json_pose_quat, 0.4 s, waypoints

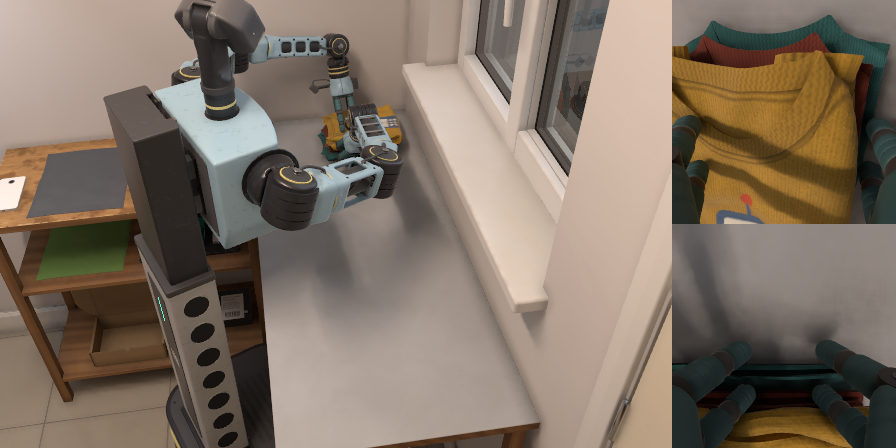R 499 219 30, 19 46 -87, -92 39 0, 44, tips 18 -30 131, 19 30 131, -19 29 131, -19 -30 131. L 545 347 59, -5 -33 -94, 42 85 -32, 112, tips 18 65 131, 19 -66 131, -19 -66 131, -19 66 132. Base. Camera -334 -1124 1119, 37 67 -65, 86 -51 -3
{"right": {"position": [0.499, 0.219, 0.030], "rotation": [0.215, -0.533, 0.806, 0.143], "gripper": 0.044, "thumb": [0.018, -0.030, 0.131], "index": [0.019, 0.030, 0.131], "middle": [-0.019, 0.029, 0.131], "ring": [-0.019, -0.030, 0.131]}, "left": {"position": [0.545, 0.347, 0.059], "rotation": [0.013, 0.214, 0.962, -0.169], "gripper": 0.112, "thumb": [0.018, 0.065, 0.131], "index": [0.019, -0.066, 0.131], "middle": [-0.019, -0.066, 0.131], "ring": [-0.019, 0.066, 0.132]}, "base": [0.000, 0.000, 0.000]}

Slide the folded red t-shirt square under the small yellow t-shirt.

{"right": {"position": [0.490, 0.222, 0.028], "middle": [-0.019, 0.030, 0.131], "ring": [-0.019, -0.030, 0.132]}, "left": {"position": [0.538, 0.351, 0.060], "rotation": [0.013, 0.214, 0.962, -0.170], "thumb": [0.019, 0.065, 0.131], "middle": [-0.019, -0.065, 0.131], "ring": [-0.019, 0.065, 0.132]}}
